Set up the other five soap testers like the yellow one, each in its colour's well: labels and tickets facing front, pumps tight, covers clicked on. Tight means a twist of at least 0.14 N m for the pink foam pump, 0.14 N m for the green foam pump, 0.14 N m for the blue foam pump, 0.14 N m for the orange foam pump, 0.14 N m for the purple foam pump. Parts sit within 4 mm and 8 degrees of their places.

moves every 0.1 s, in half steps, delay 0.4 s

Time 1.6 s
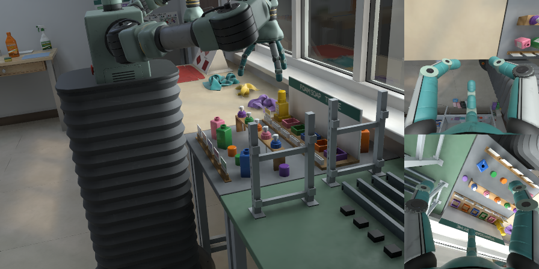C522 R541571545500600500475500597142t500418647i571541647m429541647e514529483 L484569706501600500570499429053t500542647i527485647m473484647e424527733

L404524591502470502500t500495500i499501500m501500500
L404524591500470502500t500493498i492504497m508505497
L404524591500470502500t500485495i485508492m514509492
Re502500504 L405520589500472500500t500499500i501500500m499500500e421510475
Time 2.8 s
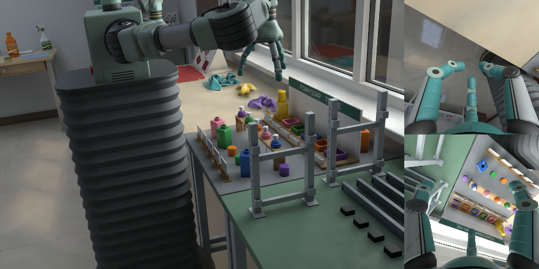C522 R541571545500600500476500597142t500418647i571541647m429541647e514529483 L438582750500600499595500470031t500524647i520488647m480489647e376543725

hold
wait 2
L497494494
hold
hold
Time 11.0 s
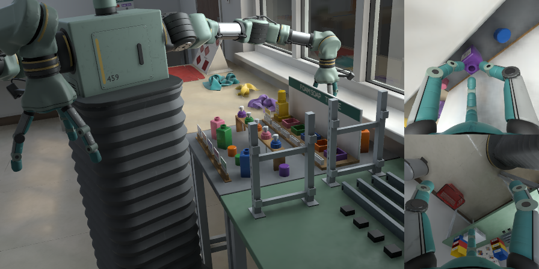C522 R425571424500600500583500555142t500418647i571541647m429541647e357529429 L611631632500600500501500400032t500525647i521488647m479488647e543553635

Lt500494500i495503500m505503500
hold
Lt500494500i495503500m505503500
Lt500494500i495503500m505503500
Lt500494500i495503500m501500500
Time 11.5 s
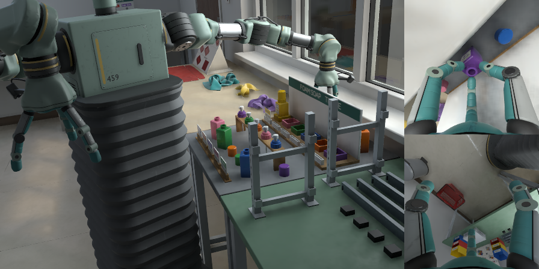C522 R425571424500600500583500555142t500418647i571541647m429541647e357529429 L611633632500600500500500400030t500523647i520488647m480489647e544554634

Lt500499499i497502499
L496498502t500495497i493504496m508505496
L496498502t500491495i489507493m514508493
L496482500t500489495i488507493m514508493
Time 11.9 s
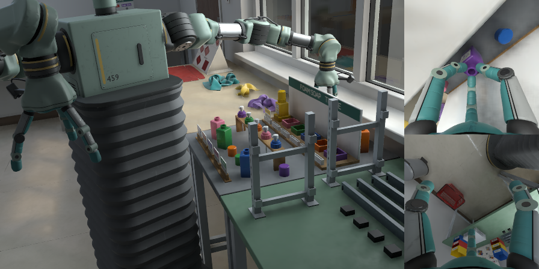C522 R425571424500600500583500555142t500418647i571541647m429541647e357529429 L611633632500600500501500400019t500517648i515491648m484490648e544554635

L496456500e491492511
L496424500e491484515
L496398500e489474517
L496378500t500489495i487508493m514508493e491464515
L496370500t500488494i485508491m516509491e495460510
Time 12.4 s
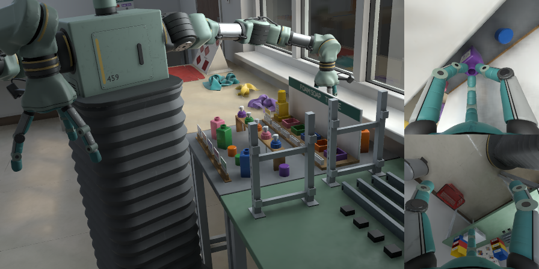C522 R425571424500600500583500555142t500418647i571541647m429541647e357529429 L611632632500600500501500400017t500517647i514492647m485492647e543553635

L495366492500492500500t500487493i484509490m517510490e499460506
L494364480500476500500e508464497
L490368459500452500500t500487494m517509490
L486374437500422500500
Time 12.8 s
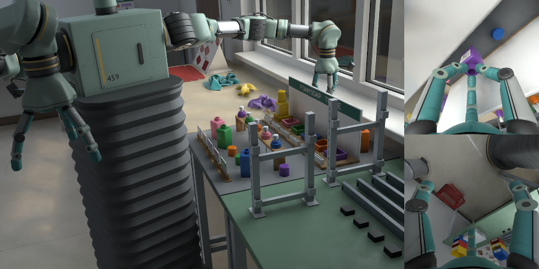C522 R425571424500600500583500555142t500418647i571541647m429541647e357529429 L611618632500600500500500400017t500516647i514492647m485492647e541550638

Re502498500 L483384419500400500500e519454482
Re502500500 L482390407500384502500e520446476
L479398403500378502500e525444468
L479402399500376500500e525452464
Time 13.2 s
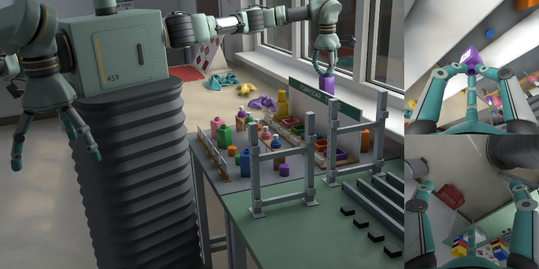C522 R425571424500600500583500555142t500418647i571541647m429541647e357529429 L610593628501600500518500402016t500516646i514492646m485492647e541542639

L479414401500376500500e525462462
L479430401498376500500e527470460
L479458403498378500500e530486457
L480490407498382500500
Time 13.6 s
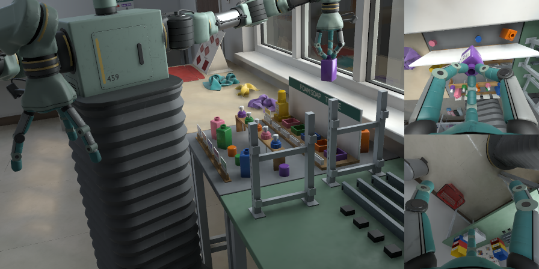C522 R425571424500600500583500555142t500418647i571541647m429541647e357529429 L608576615500600500570500428016t500516646i514492646m485492646e543535636

L480520413500388500500
L481542421500396498500
L481558425500402498500
L482568427498404498500
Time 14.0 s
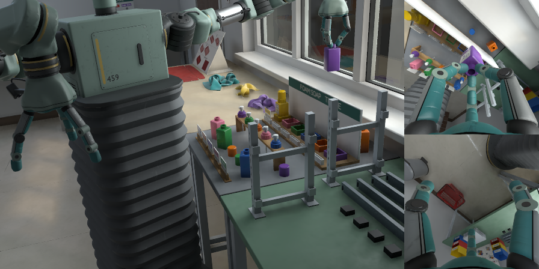C522 R425571424500600500583500555142t500418647i571541647m429541647e357529429 L605564595500600500600500503016t500516646i514492646m485492646e549530629

L481574425498402500500
L483578423498400500500
L483586419498398500500
L483594421498400498500
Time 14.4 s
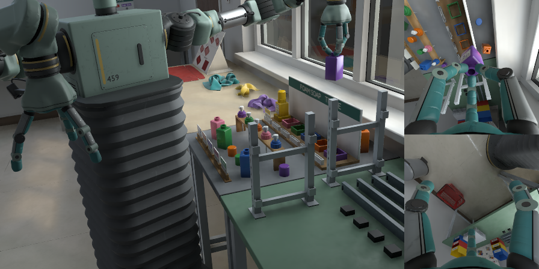C522 R425571424500600500583500555142t500418647i571541647m429541647e357529429 L603570583500600501584499555016t500516646i514492646m485492646e551534625

L484610433498414498500
L486620451498436500500
L492624475498462500500
L495618490
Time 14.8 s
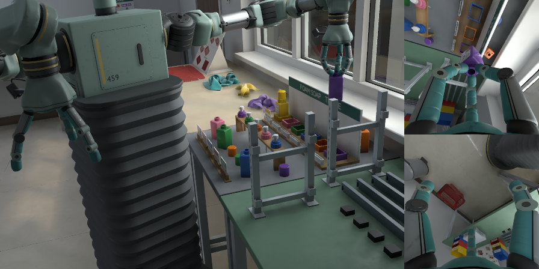C522 R425571424500600500583500555142t500418647i571541647m429541647e357529429 L601584569500600501539499592016t500516646i514492646m485492646e554538621

L496600500
L496578500
L496546500
R496498500 L498520500
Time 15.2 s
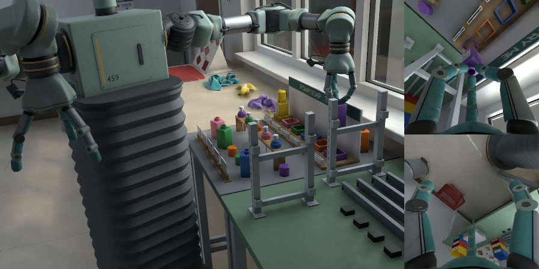C522 R425571424500600500583500555142t500418647i571541647m429541647e357529429 L599605559500600500498500600016t500516646i514492646m485492646e557543616

L498504502
L498500502
hold
hold
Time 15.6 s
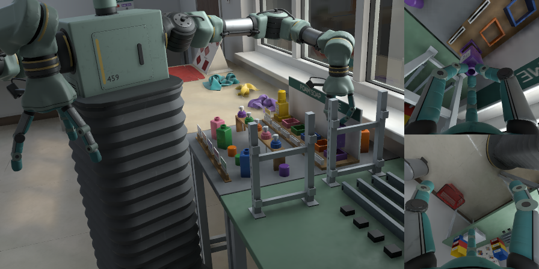C522 R425571424500600500583500555142t500418647i571541647m429541647e357529429 L599621559500600500495500600016t500516646i514492646m485492646e557547615

hold
L494502499500498498500
L492508497i484510491m517508491
L492514497
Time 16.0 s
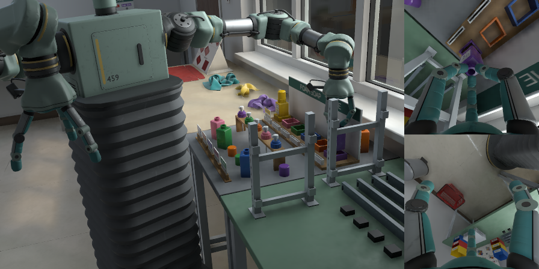C522 R425571424500600500583500555142t500418647i571541647m429541647e357529429 L599622559500600500495500600016t500516646i514492646m485492646e557547615

L496516498500498500500
L498522500
L498524500
L496524500
L496518502
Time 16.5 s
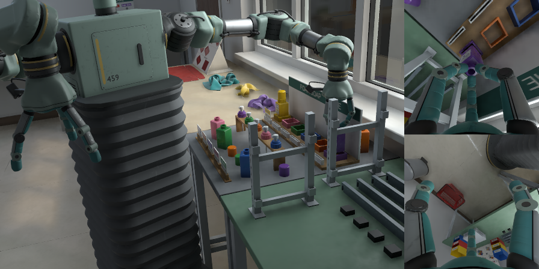C522 R425571424500600500583500555142t500418647i571541647m429541647e357529429 L598624559501600500495500600016t500516646i514492647m486492646e558548614

L496510502
hold
hold
hold
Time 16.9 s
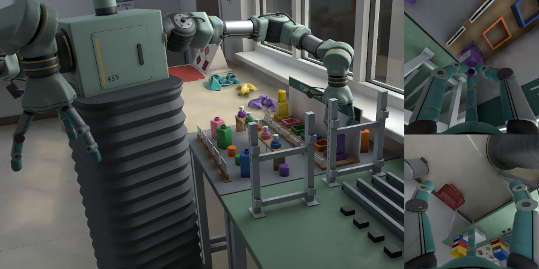C522 R425571424500600500583500555142t500418647i571541647m429541647e357529429 L599628558501600500494500600016t500516646i514492647m486491646e558549613

Lt500494497i491505495m509505496
L498490500t500499500i499500500m501500500
L498466500t500502500i501499500m499499500
L498436502500504500500t500503500i502499500m498499500
L505400506500516500500t500503499i503499499m497499499
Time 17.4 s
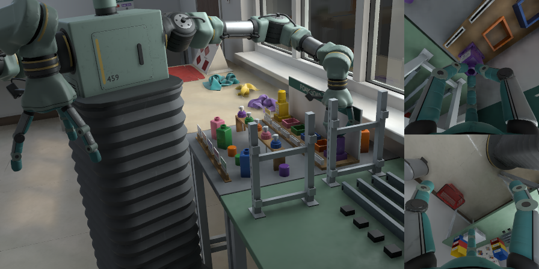C522 R425571424500600500583500555142t500418647i571541647m429541647e357529429 L598630559501600500494500600017t500516646i514492647m486491647e558550613

L515380511500532500500t500506500i506497500m494497500
L532372519502558500500t500505500i505497500
L542378526502580500500
L551394530502594500500
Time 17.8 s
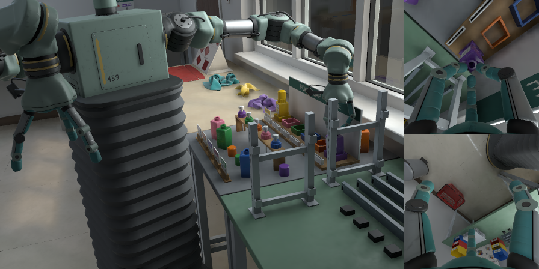C522 R425571424500600500583500555142t500418647i571541647m429541647e357529429 L599624559501600500495500600021t500519647i516491647m484490647e558548614

L553408531500598500500
L555434533502602500500
L557478535502608500500
L559530537502614500500
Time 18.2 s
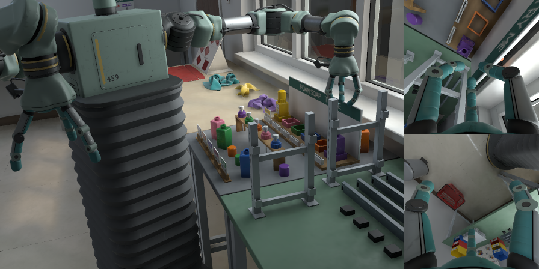C522 R425571424500600500583500555142t500418647i571541647m429541647e357529429 L605603562501600500530500595032t500524646i521488647m479488647e557544616

L561574537502614500500
L555598533502604500500
L542612526502580500500
L528608518500554498500
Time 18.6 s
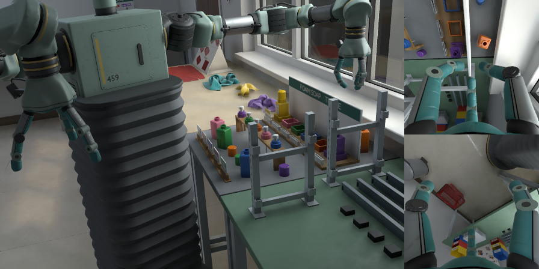C522 R425571424500600500583500555142t500418647i571541647m429541647e357529429 L615594568500600500580500560033t500524646i521488647m479488647e559543612

L513592511500528498500
L503564506
L496536502500504498500
L496514502
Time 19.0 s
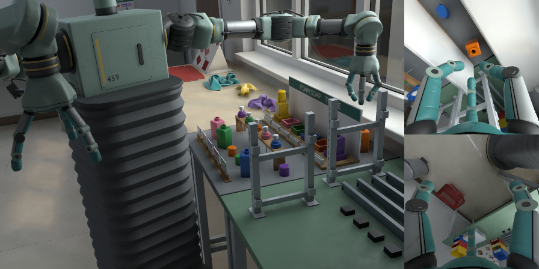C522 R425571424500600500583500555142t500418647i571541647m429541647e357529429 L624611573499600500600501507033t500524646i521488647m479488647e561548606

L496504500
hold
hold
hold
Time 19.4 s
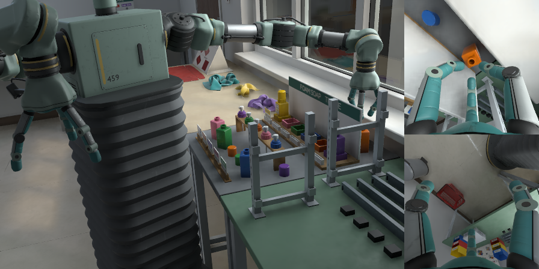C522 R425571424500600500583500555142t500418647i571541647m429541647e357529429 L625623574500600500600500499033t500524646i521488647m479488647e561553603

L498512498
L498528498500502500500
L496542498
L496542500500504500500
L496536500
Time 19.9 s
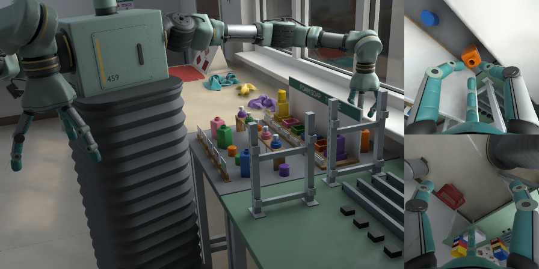C522 R425571424500600500583500555142t500418647i571541647m429541647e357529429 L625623574500600500600500499033t500524646i521488647m479488647e561554603

L496526500
L496514500
hold
hold
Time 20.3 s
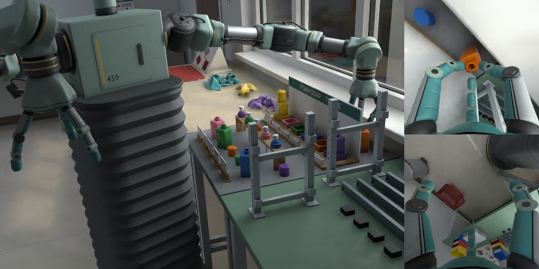C522 R425571424500600500583500555142t500418647i571541647m429541647e357529429 L626630574500600500600500497033t500524646i521488647m479488647e561557601

hold
Lt500496500i496502500m504503500
Lt500495500m505503500
Li495502500m505503500
